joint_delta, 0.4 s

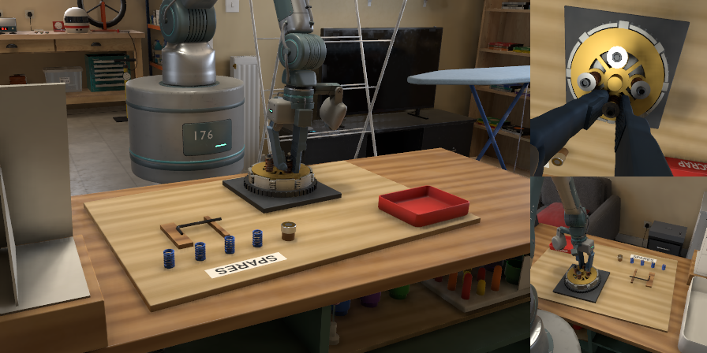R joints -7 42 113 -7 26 22, 524 42 82, -1 -6 -100, 16 99 -6, 17. Torso joints 249. Base. Camera 1463 -563 431, -82 47 -32, 49 87 1

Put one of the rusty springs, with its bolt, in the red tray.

R499492509500490413483 B500500500
